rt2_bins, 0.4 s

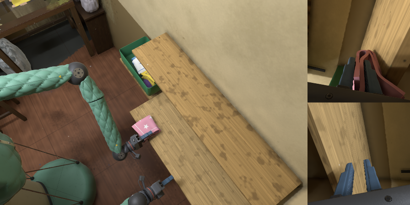R 728 -470 864, 95 4 -31, 31 1 95, 20. L 783 -194 815, 100 0 0, 0 -5 -100, 16. Base. Camera 595 -554 2079, 23 37 -90, 84 -55 -2

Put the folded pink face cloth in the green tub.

0 128 128 128 128 128 128 208 128 128 133 128 128 128 199 128 128 128
